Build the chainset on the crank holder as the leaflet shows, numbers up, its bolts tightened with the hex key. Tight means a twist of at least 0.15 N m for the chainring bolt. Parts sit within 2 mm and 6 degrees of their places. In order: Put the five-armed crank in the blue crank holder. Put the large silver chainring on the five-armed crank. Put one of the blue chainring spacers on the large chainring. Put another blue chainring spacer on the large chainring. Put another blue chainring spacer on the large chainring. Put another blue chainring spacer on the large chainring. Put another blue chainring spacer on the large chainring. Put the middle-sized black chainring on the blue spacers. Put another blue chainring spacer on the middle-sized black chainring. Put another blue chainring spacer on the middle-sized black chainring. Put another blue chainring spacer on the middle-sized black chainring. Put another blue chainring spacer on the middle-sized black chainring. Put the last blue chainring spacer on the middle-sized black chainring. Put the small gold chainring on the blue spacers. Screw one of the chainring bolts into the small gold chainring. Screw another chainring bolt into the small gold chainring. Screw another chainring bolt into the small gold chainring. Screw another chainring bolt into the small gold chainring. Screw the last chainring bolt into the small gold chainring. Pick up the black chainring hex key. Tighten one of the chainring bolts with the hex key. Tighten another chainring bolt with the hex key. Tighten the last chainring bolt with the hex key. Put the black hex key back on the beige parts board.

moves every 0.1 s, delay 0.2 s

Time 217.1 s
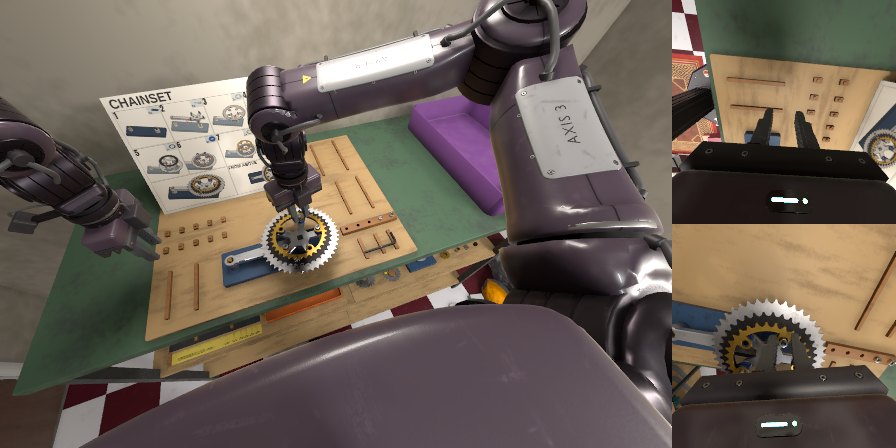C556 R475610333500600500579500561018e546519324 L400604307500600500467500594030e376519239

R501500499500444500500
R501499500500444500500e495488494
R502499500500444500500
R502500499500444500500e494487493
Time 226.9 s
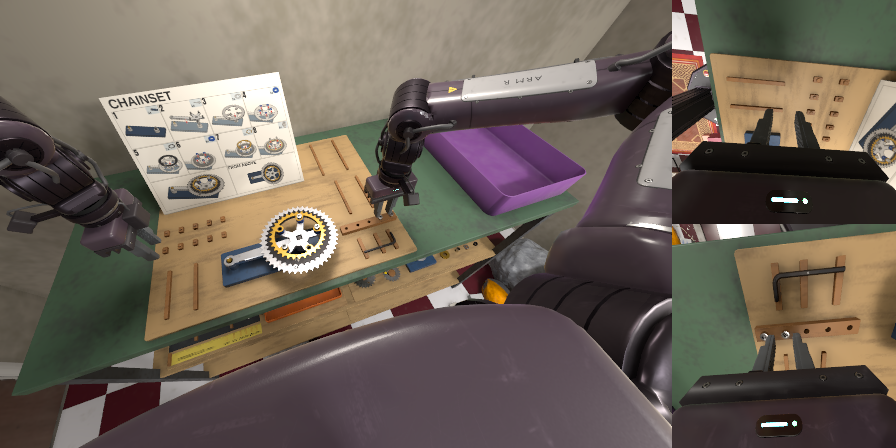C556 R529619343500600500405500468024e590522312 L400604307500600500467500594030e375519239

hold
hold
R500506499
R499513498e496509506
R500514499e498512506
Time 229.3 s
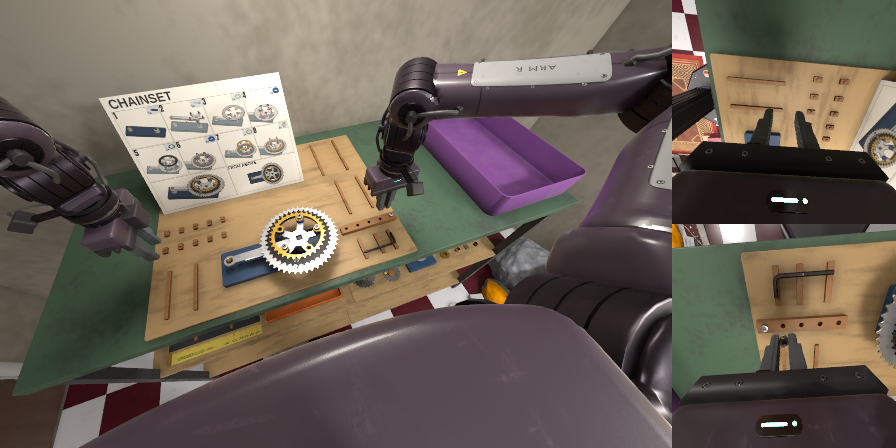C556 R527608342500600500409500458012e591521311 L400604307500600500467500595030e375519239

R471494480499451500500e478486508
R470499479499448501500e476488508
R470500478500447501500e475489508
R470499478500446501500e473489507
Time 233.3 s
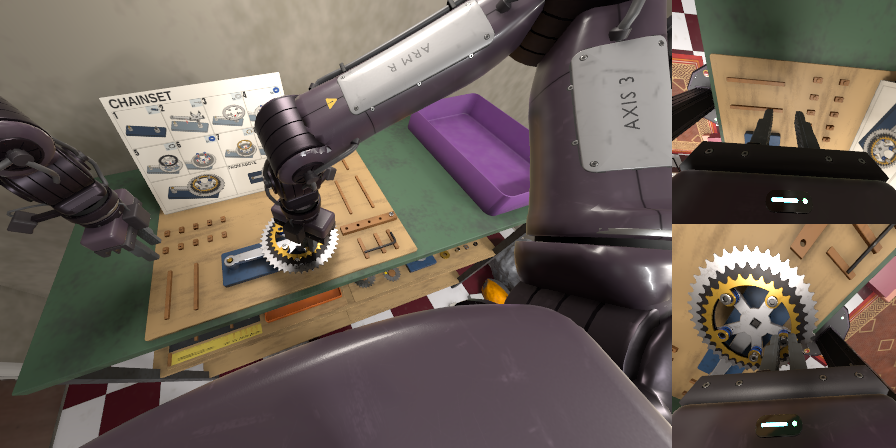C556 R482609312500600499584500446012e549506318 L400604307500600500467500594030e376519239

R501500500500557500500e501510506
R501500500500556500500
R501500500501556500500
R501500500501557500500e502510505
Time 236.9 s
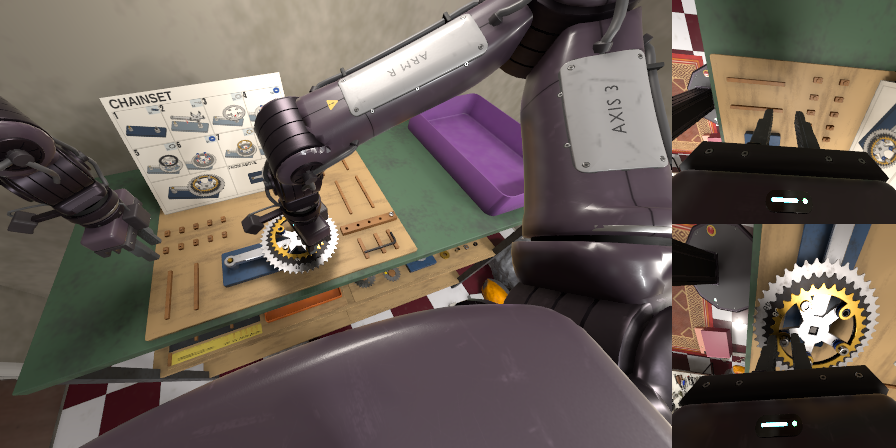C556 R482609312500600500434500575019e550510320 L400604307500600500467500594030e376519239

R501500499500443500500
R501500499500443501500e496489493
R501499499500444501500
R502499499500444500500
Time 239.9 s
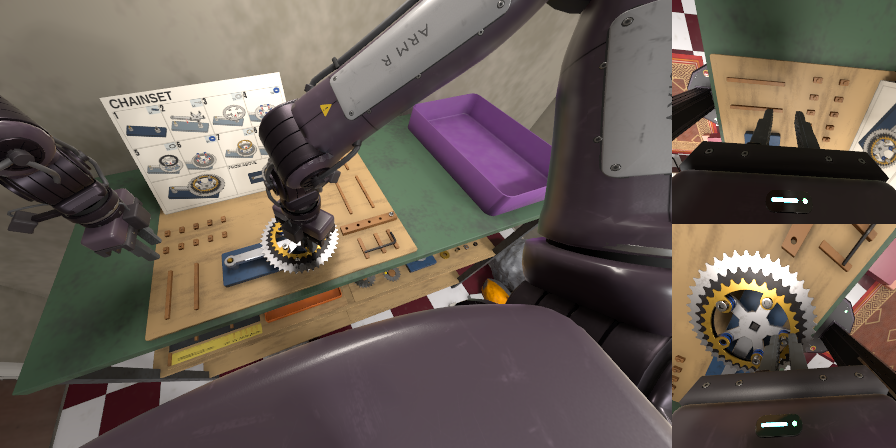C556 R482609312501600499577499437013e544495310 L400604308500600500467500595030e376519240

R501500499500556501500e505511509
R501500499500556501500
R501499499500556500500
R501499499500557500500
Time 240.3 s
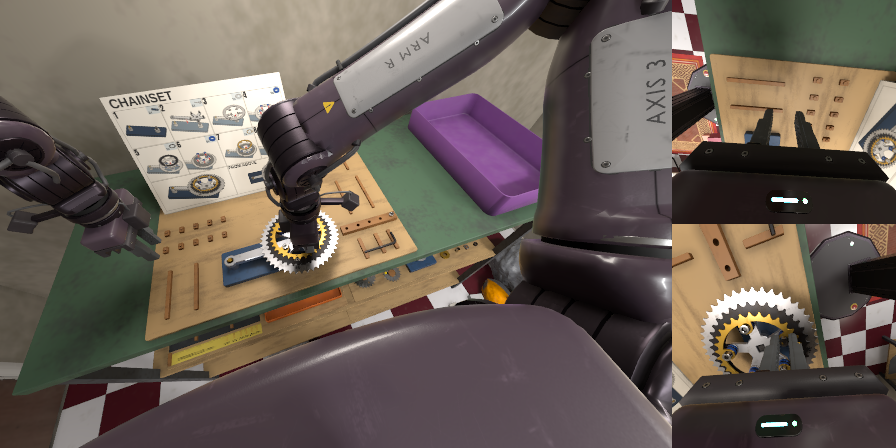C556 R482609312500600500491500400013e548501315 L400604307500600500467500595030e376519239

R501500499500557500500e503511508
R501500499500556500500
R501500499500556500500
R501499499500556500500e502511506
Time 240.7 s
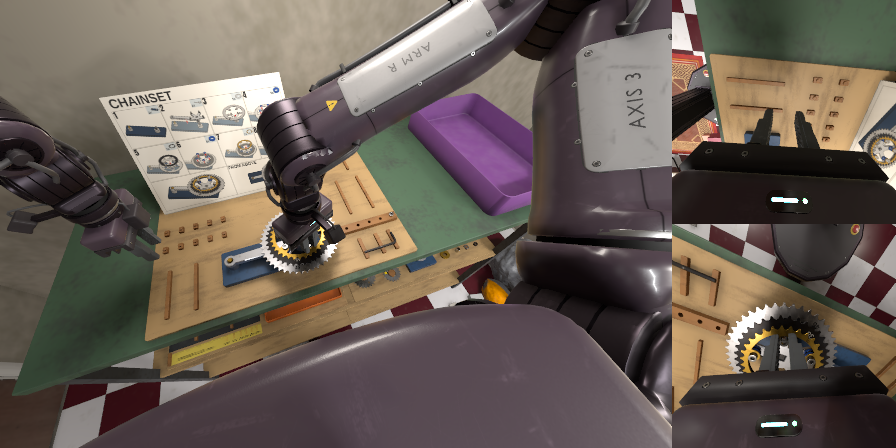C556 R482609312500600500424500435012e549505317 L400604307500600500467500595030e376519239

R501499499500556500500
R501500499500557500500e501510506
R501500499500557500500
R501500499500556500500
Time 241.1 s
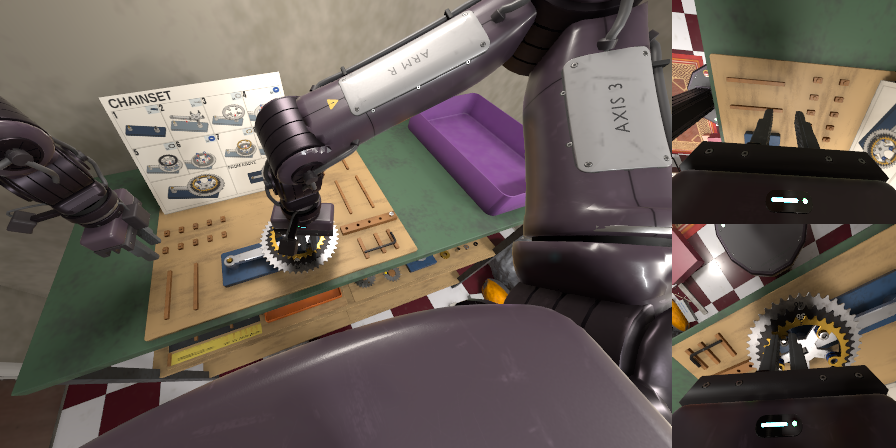C556 R482609312500600500401500515012e550510320 L400604307500600500467500594030e376519239

R501500499500556500500e501510505
R501500499500556500500e499500500
R501500500500556500500e499498499
R501500500500556500500
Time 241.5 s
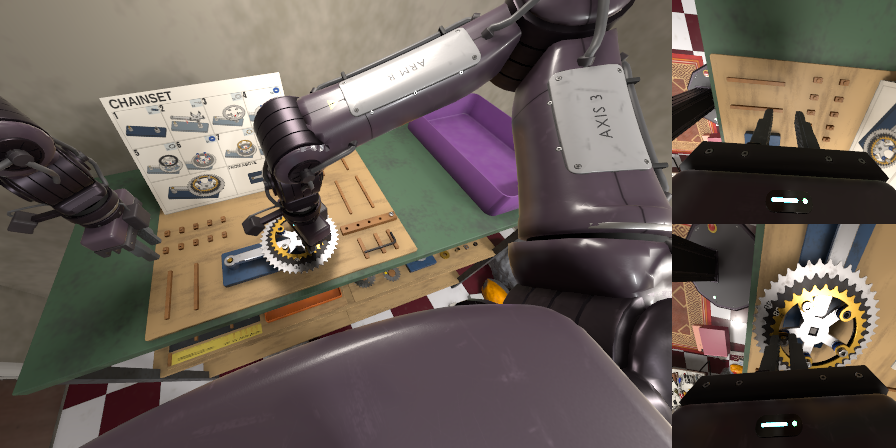C556 R482610312500600500449500586012e551515323 L400604307500600500467500594030e376519239

R501500500500557500500e500502501
R501500500500557500500e499497499
R501500500500553500510
R501500500500532500506
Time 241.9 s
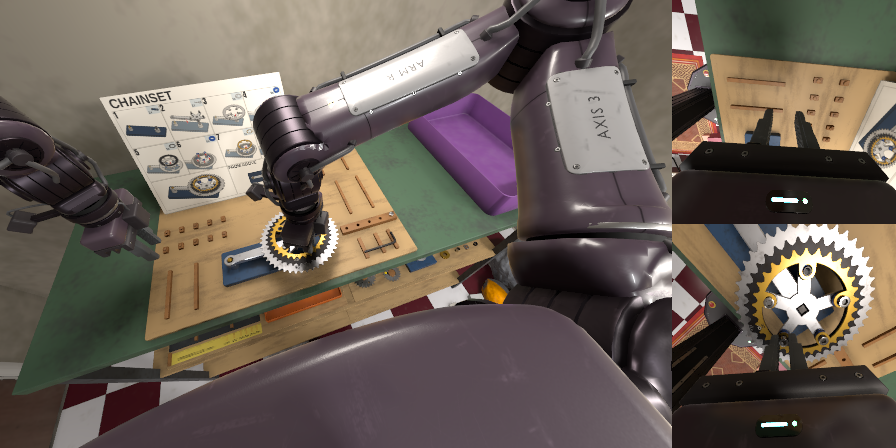C556 R482609312501600500533500595012e551515323 L400604308500600500467500595030e376519239

hold
R501499500501501500500
hold
hold
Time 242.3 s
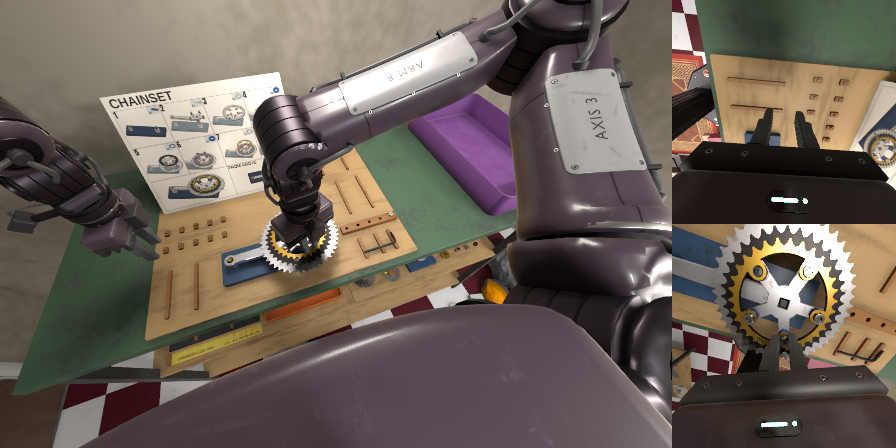C556 R482609312501600499574500567012e551516323 L400604308500600500467500595030e376519240

R502500499500496501500
R502500499500476501500e501495498
R501499499500454500500
R501499498500445500500e496489495
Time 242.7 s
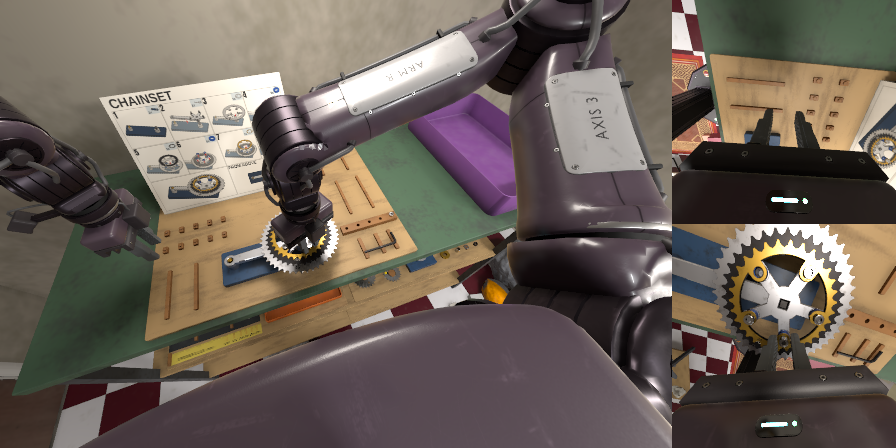C556 R482609312500600500573500569018e551516323 L400604307500600500467500595030e376519239

R501500499500444500500
R501500499500444500500e496490494
R501499500500444500500
R501499500500443500500
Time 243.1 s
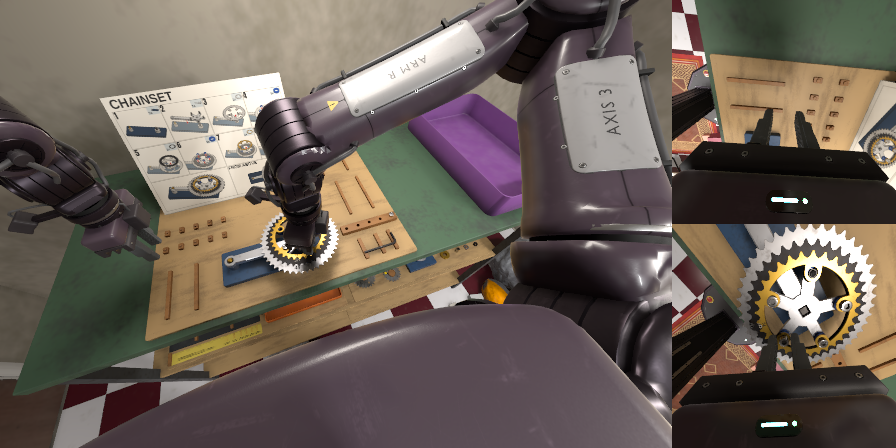C556 R482610312500600500493500600018e550510320 L400604307500600500467500594030e376519239

R501499499500443500500e496489494
R501499499500444500500
R501499499500444501500e496488492
R502500499500444501500
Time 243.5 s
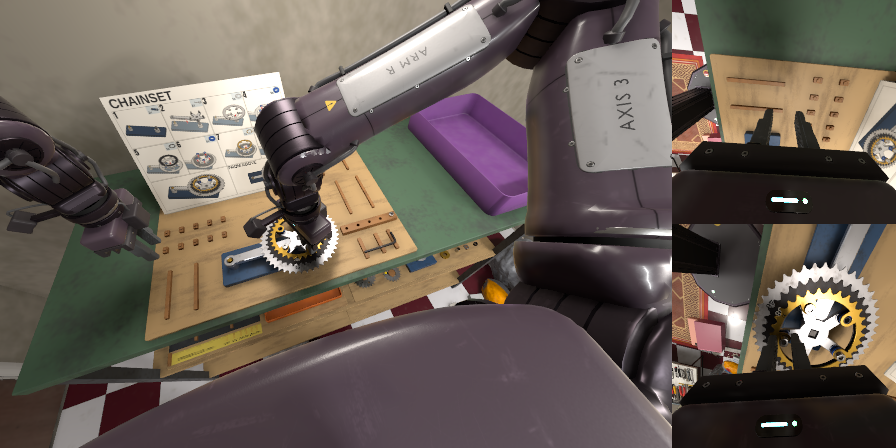C556 R482610312500600500426500567018e549507318 L400604307500600500467500594030e376519239

R502500500501444500500
R501500499500444500500e494489492
R501499499500443500500
R501499499500444500500
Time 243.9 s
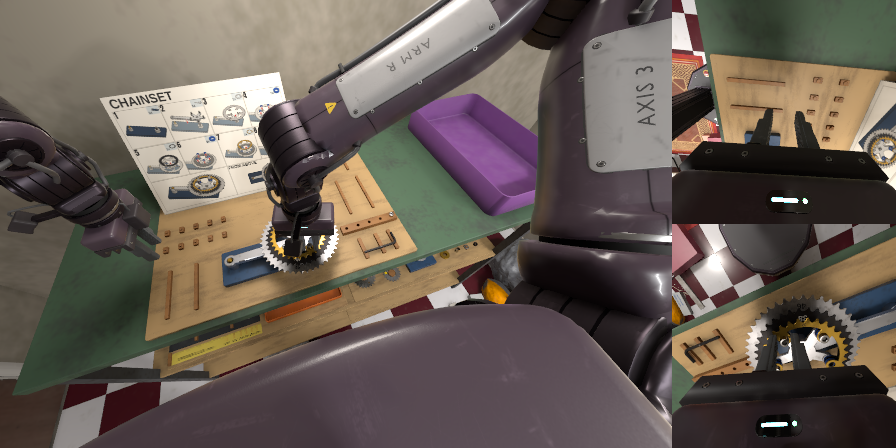C556 R482610312500600500401500486018e547502315 L400604307500600500467500594030e376519239

R501499499500444500500e494489490
R501499500500443501500
R502499500500444501500
R502499500500444500500e491489489
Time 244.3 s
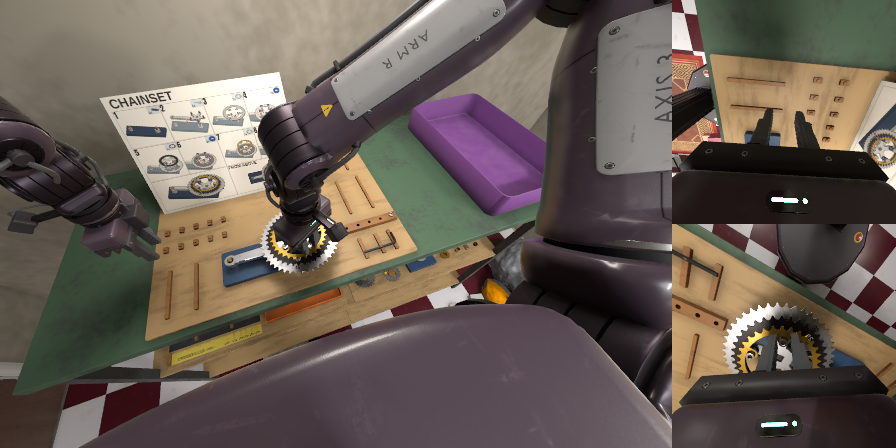C556 R482610312500600500447500415018e545496310 L400604307500600500467500594030e376519239

R501500499500444500500e494495495
R501500499500444500500
R501500499500444500500e499501501
R501499499500443500500
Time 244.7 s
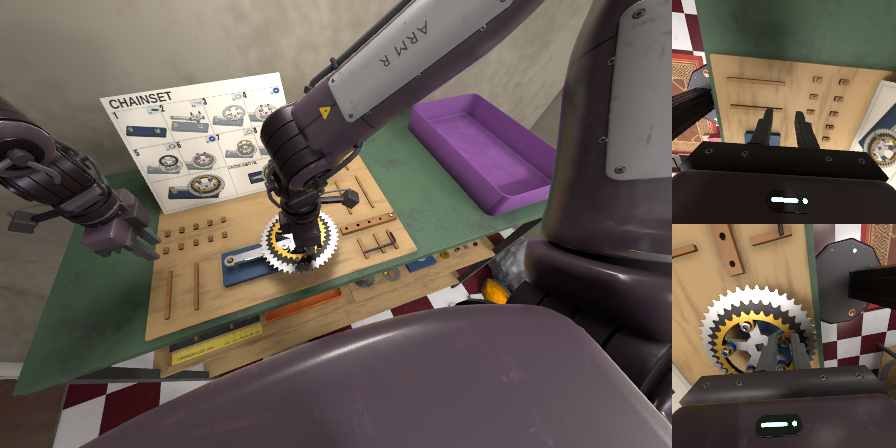C556 R482610312500600500541500409018e542492306 L400604308500600500467500595030e376519240

R502499500500443500500e499502502
R502499500500444500500
R501500499500448500491
R501500499500468500500
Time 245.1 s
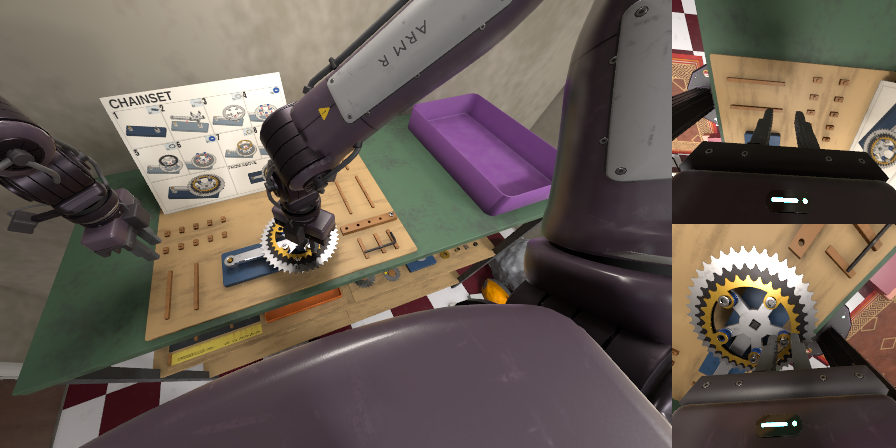C556 R482610312500600500596500473018e542492306 L400604308500600500467500594030e376519240

hold
R501499500500499500500
hold
hold
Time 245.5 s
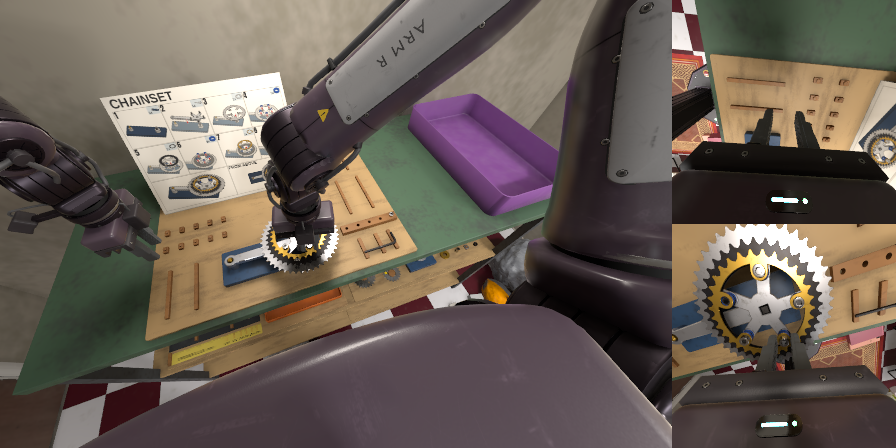C556 R482610312501600500599500512013e541490304 L400604308500600500467500594030e376519240

hold
R501499500500500500497
R501499500500500500497
R501499500500500500497
R501499500500500501497
R501499500501500501497
R501499500501500500505
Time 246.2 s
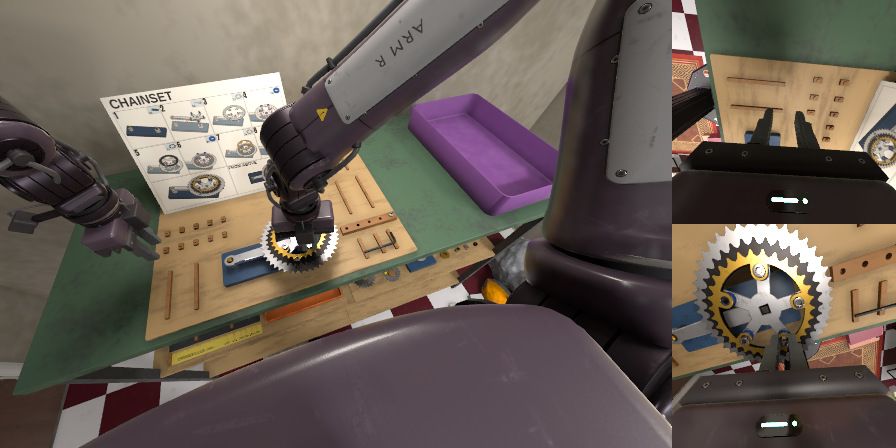C556 R482610312501600499599499512012e541490304 L400604308500600500467500594030e376519240

hold
R501499500500504500500
R501500500500524500500
R501500500500546500500
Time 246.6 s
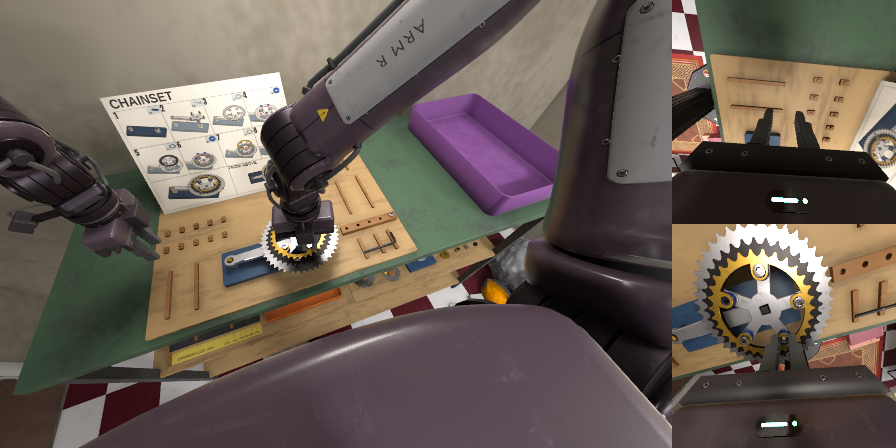C556 R482610312500600500599500511012e541490304 L400604308500600500467500594030e376519240

R501500500500555500500
R501500500500556500500
R501500500500556500500e506511510
R502500499500556500500
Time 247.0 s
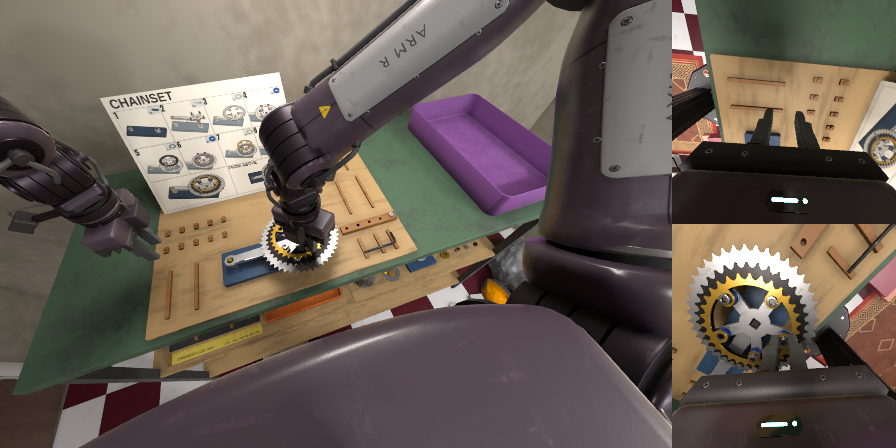C556 R482610312500600499584499446012e543494309 L400604308500600500467500595030e376519240

R502500499501556500500
R501499499500556500500
R501499499500556500500e503511509
R501500499500556500500
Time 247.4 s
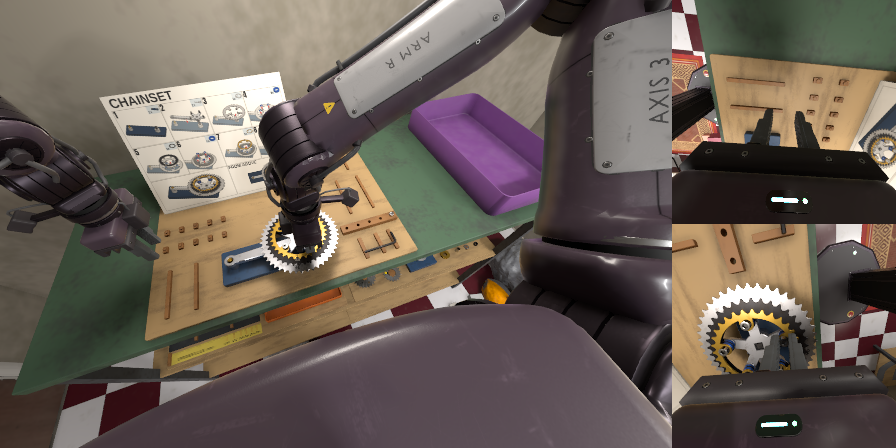C556 R482609312500600499502499400012e547501314 L400604308500600500467500595030e376519239

R501500499500556500500
R501499499500557500500e503511507
R501499499500557500500
R501500499500556500500
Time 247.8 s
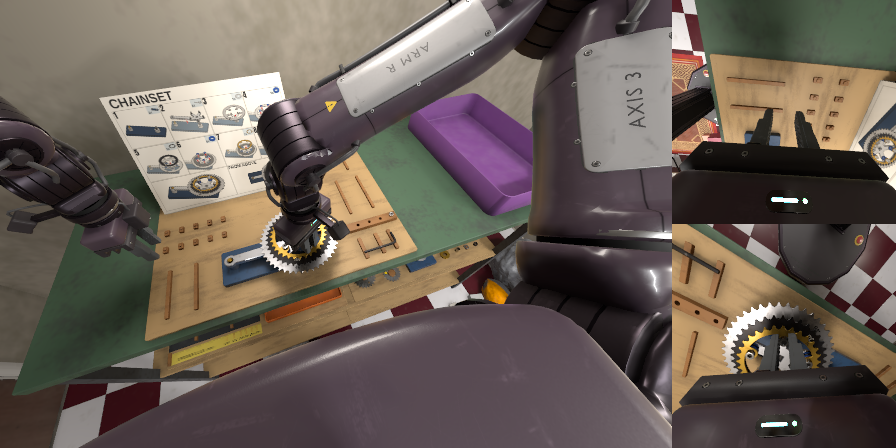C556 R482610312500600500424500435012e549505318 L400604307500600500467500595030e376519239

R501500499500556500500e501510507
R501499499500556500500
R501500499500556500500
R501500499500557500500e501511505
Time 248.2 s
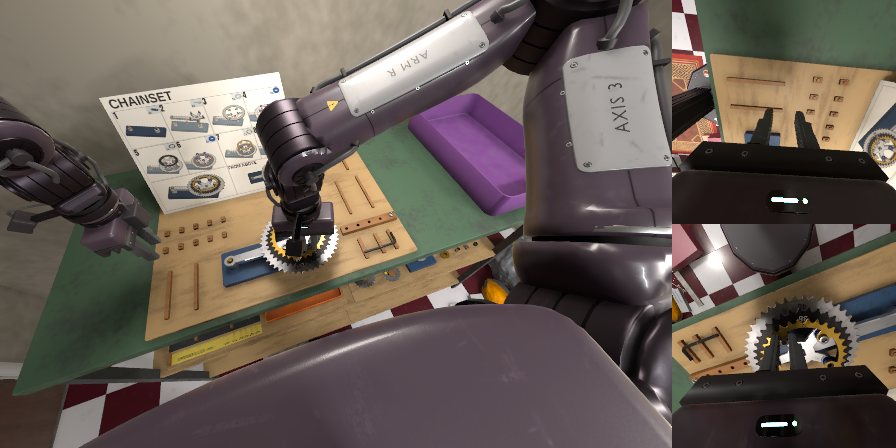C556 R482610312500600500400500505012e550509320 L400604307500600500467500595030e376519239

R501500499500557500500
R501500499500556500500
R501500499500556500500e499501501
R501500500500556500500e497495498
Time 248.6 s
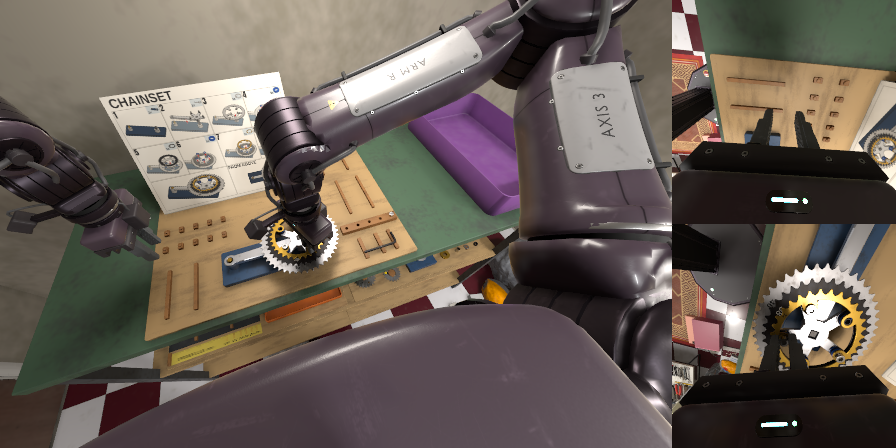C556 R482610312500600500440500580012e551514322 L400604307500600500467500594030e376519239

R501500500500556500500
R501500500500556500500e500502501
R501500500500556500500e499498499
R501500499500553500510
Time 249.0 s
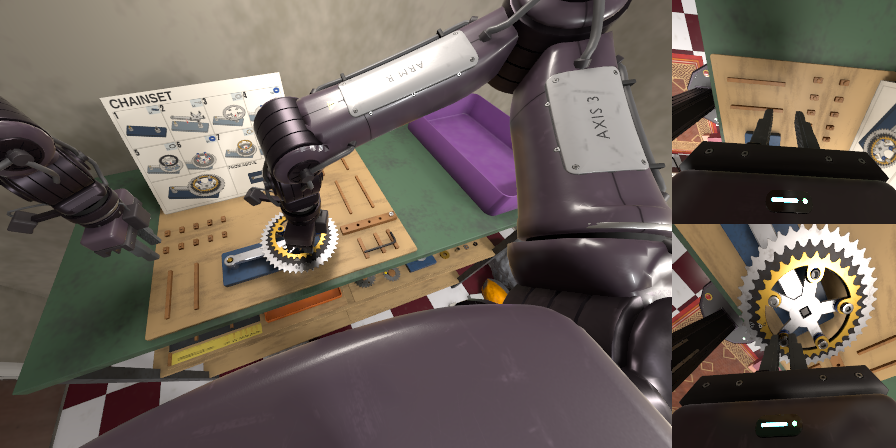C556 R482610312501600500532500595012e551515323 L400604308500600500467500594030e376519240

R501500500500533500506
hold
hold
hold
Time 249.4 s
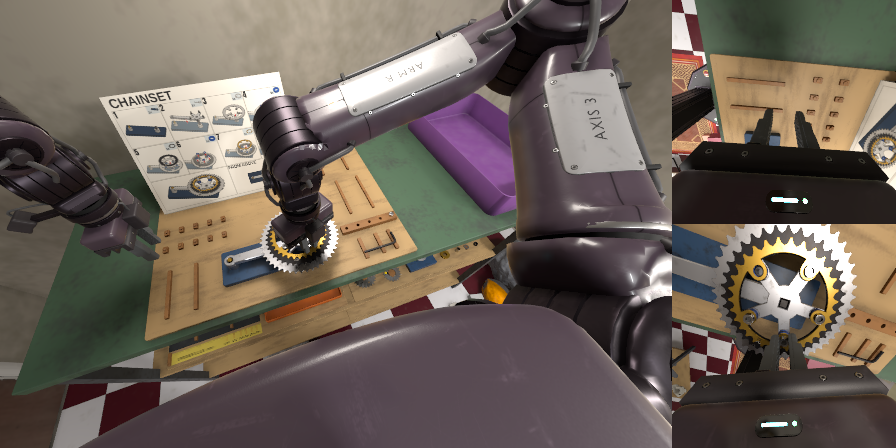C556 R482610312501600500575500567013e551516323 L400604308500600500467500595030e376519239

hold
R502499499500496500500
R501499499500476500500e499493498
R501499499500454501500
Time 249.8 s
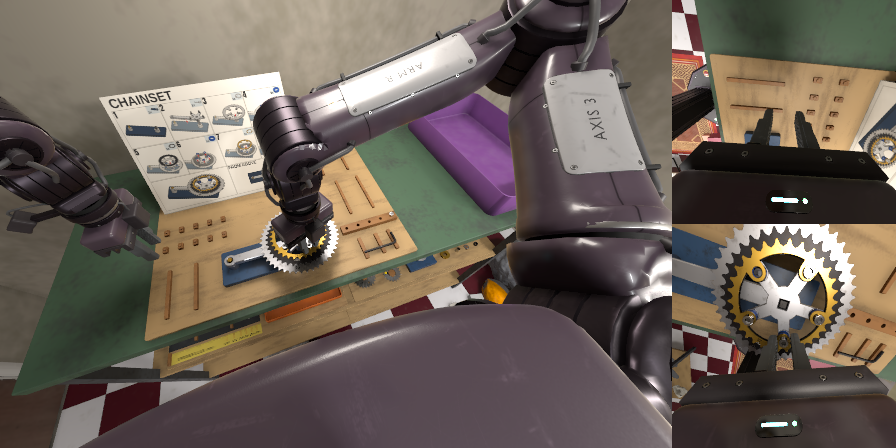C556 R482610312501600500574500568018e551516323 L400604307500600500467500595030e376519239

R501499499500445501500e498489495
R502500499501444500500
R501499499501444500500
R501499499500444500500e496489494
